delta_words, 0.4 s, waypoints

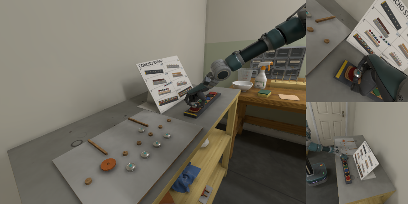R 191 320 673, 0 100 0, -76 0 65, 13, tips 17 27 106, 18 66 108, 6 44 66, -10 42 59, -22 41 54. Base. Camera 352, -3 37 93, 100 9 0

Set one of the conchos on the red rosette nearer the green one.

R down 5 close 3t500501499i500497499m500500500l500500500
